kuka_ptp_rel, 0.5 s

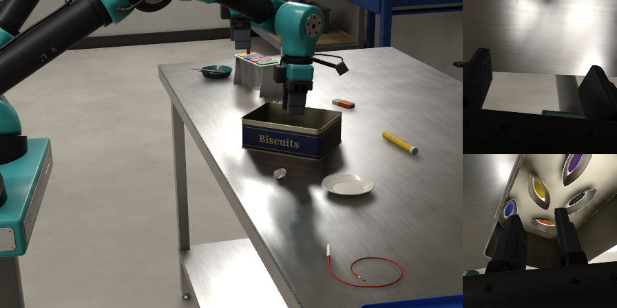R joints -26 62 65 -18 68 31, 722 44 80, -8 -1 -100, 8 -100 0, 32. L joints -1 30 94 -24 59 13, 638 343 172, 0 0 -100, 0 -100 0, 94. Camera 425 -1591 589, 9 93 -35, 99 -10 -2

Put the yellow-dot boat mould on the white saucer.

R: PTP_REL {A1 1.11, A2 0.89, A3 6.64, A4 -3.98, A5 -11.29, A6 -7.77}
